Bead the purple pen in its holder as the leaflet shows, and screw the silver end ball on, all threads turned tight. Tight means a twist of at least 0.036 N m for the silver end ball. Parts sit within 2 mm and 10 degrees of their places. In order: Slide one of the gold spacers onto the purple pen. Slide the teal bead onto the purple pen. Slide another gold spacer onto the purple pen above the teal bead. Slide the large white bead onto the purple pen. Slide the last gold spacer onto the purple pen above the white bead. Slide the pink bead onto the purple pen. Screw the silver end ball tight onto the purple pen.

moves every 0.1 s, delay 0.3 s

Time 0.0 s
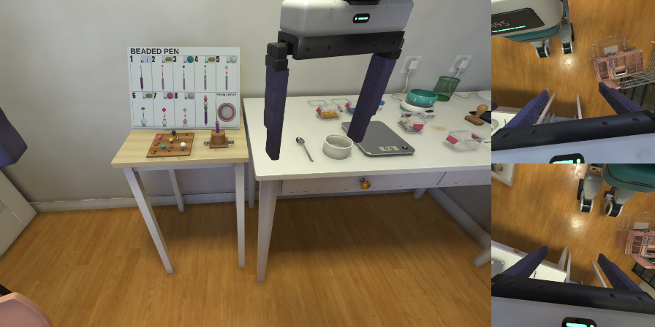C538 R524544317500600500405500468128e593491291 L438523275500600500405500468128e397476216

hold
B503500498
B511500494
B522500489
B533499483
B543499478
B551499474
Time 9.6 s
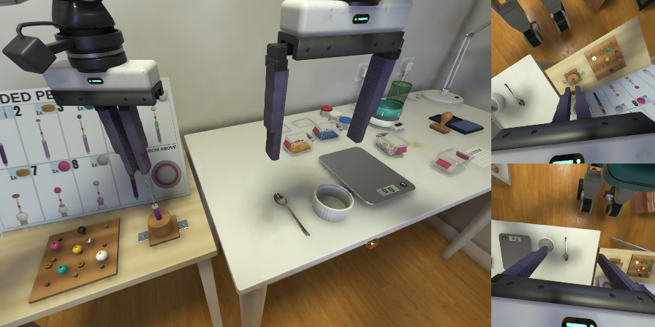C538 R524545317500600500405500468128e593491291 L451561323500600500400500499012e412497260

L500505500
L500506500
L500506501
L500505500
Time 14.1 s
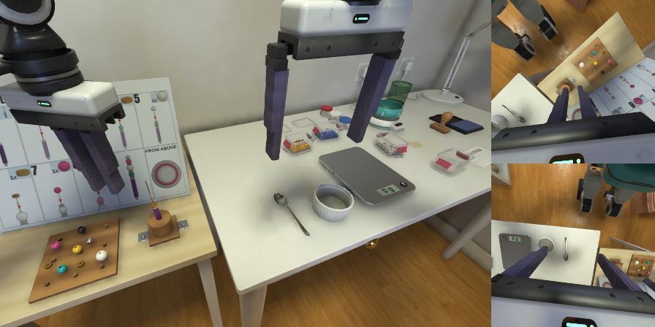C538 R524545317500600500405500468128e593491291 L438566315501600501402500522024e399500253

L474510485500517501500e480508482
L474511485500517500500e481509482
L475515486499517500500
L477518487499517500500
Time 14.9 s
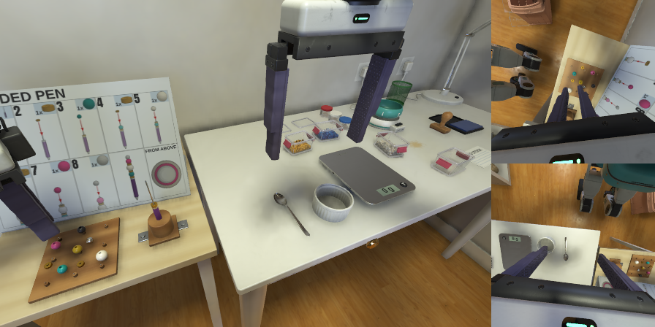C538 R524545317500600500405500468128e593491291 L415578303501600500428500569024e381508237

L496528498500513500500e497510500
L499523500500509500500
L500514500500505500500
L500506500
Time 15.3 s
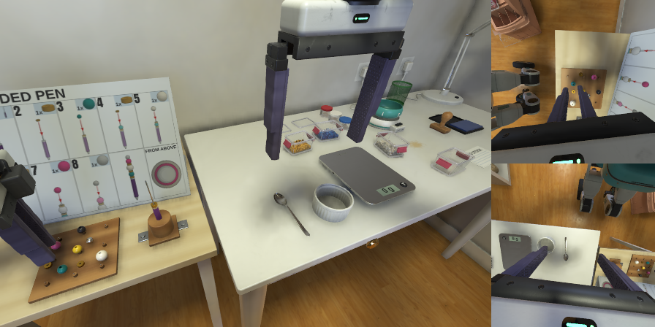C538 R524544317500600500405500468128e593491291 L411591300500600500448500585024e376516234

L500502500
hold
hold
hold
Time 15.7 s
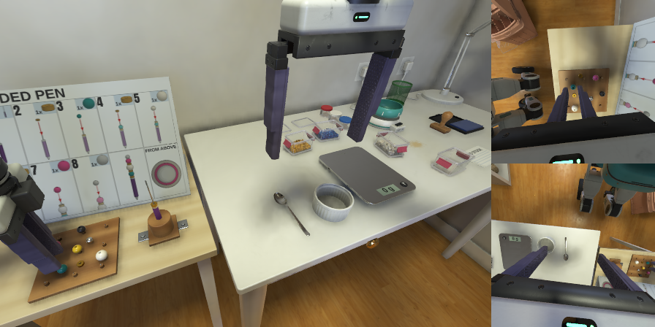C538 R524544317500600500405500468128e593491291 L411596300500600500454500589024e376518235

hold
L500507500
L500514500
L499515499
L500513500
L500510500
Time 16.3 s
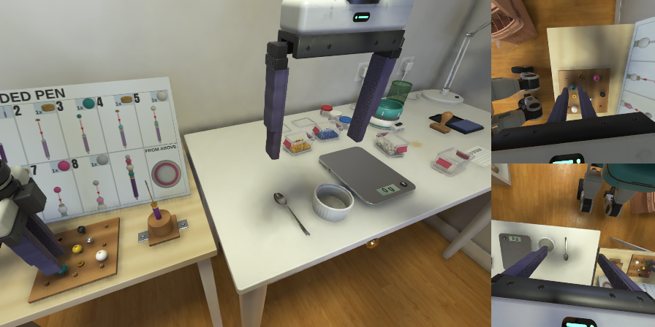C538 R524544317500600500405500468128e593491291 L411598300500600500453500588024e376518235

L500507500
hold
L500501500
hold
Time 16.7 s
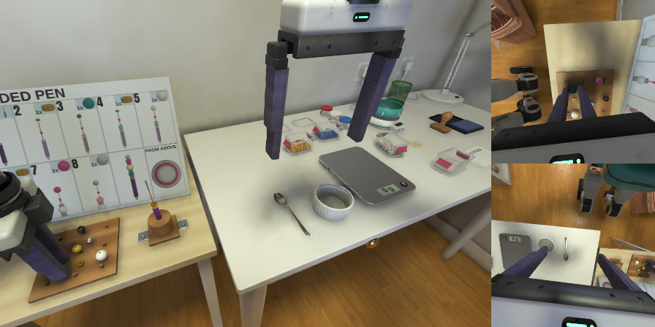C538 R524544317500600500405500468128e593491290 L411603300500600500453500588024e375521236

hold
L500500500500500500496
hold
L500500500500500500496
L500500500500500500496
hold
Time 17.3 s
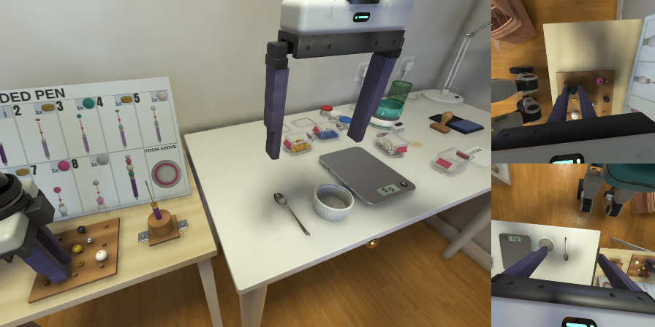C538 R524544317500600500405500468128e593491291 L411604300500600500453500588021e375521236

L500500500500500500496
hold
L500500500500500500496
L500493500500500500505
L501480500
L505467503e504484500
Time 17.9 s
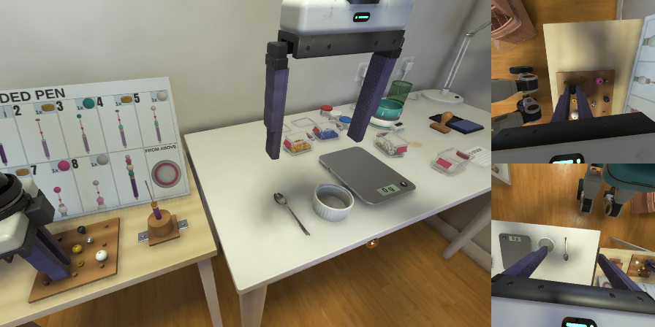C538 R524544317500600500405500468128e593491291 L411604300500600500453500588015e375521236

L512458507e509479506
L519456512e514479513
L526459516e519481519
L531463519e523482523
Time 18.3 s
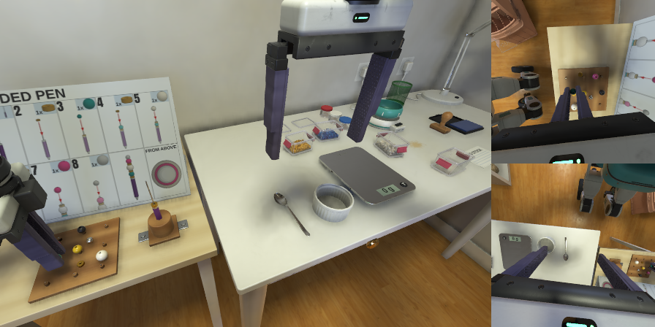C538 R524544317500600500405500468128e593491291 L413593301500600500453500588015e376518235

L534466521e527483525
L536468522e530484525
L538471522e533485525
L538472523
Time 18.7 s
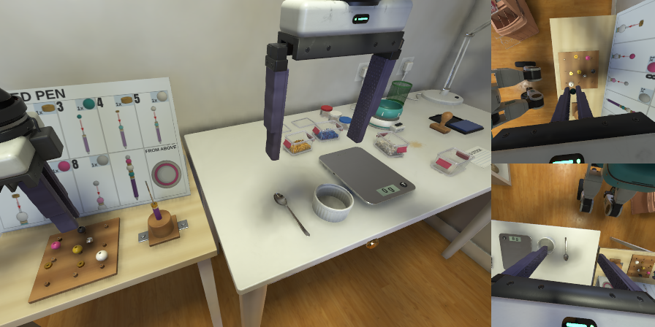C538 R524545317500600500405500468128e593491291 L425576308500600500453500588015e384509243

L538474524
L534483520
L525497515
L514504510
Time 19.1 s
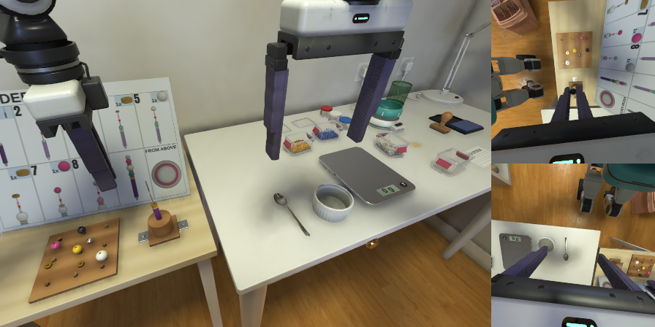C538 R524545317500600500405500468128e593491291 L442562319500600499453501588015e399502255

L505505504
L501503501
hold
hold
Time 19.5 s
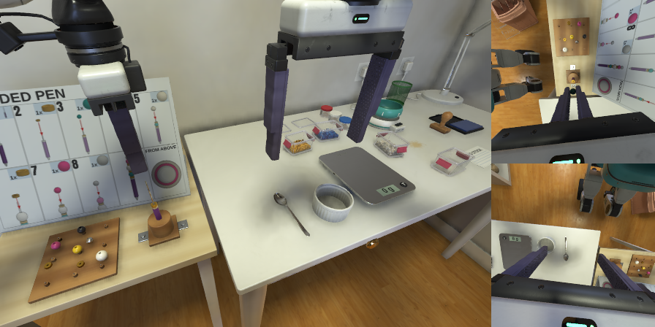C538 R524545317500600500405500468128e593491290 L451560324500600499453500589015e410502262

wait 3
L500501499
L500504499
L500506500e500498499
L500506500e500498499
L500505499e499501500
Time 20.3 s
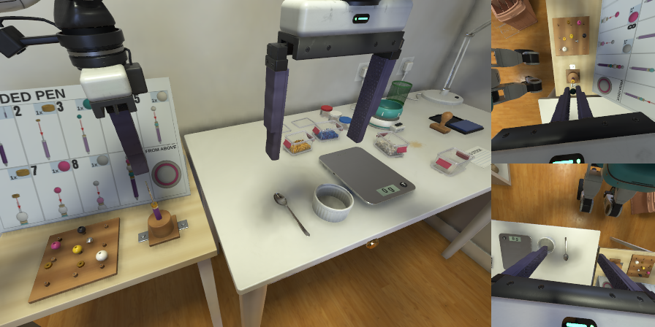C538 R524545317500600500405500468128e593491291 L451561324500600500453500588015e410503262

L499505499
L500505500
L500505500
L500506500
